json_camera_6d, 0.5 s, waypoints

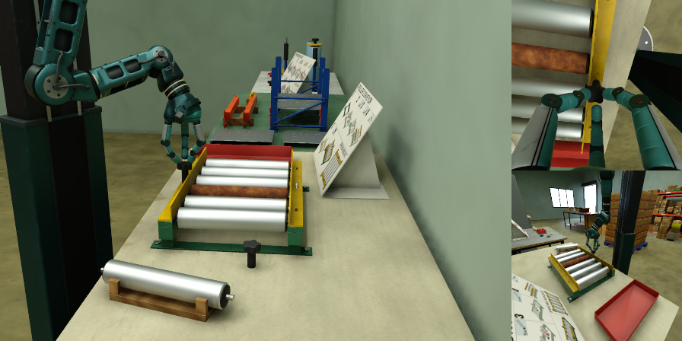R -183 -38 1348, -2 95 32, -89 -16 43, 22, tips 0 -20 153, 17 10 153, -17 10 153. Base. Camera 551, 1 -95 -32
{"arm": {"position": [-0.183, -0.038, 1.348], "rotation": [-0.454, 0.276, -0.848, -0.891, -0.157, 0.426], "gripper": 0.022, "thumb": [0.000, -0.020, 0.153], "index": [0.017, 0.010, 0.153], "middle": [-0.017, 0.010, 0.153]}, "base": [0.000, 0.000, 0.000]}

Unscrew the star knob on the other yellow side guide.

{"arm": {"position": [-0.182, -0.028, 1.353], "rotation": [-0.842, 0.162, -0.514, -0.539, -0.276, 0.796], "gripper": 0.022, "thumb": [0.000, -0.019, 0.152], "index": [0.017, 0.010, 0.153], "middle": [-0.017, 0.010, 0.153]}, "base": [0.000, 0.000, 0.001]}
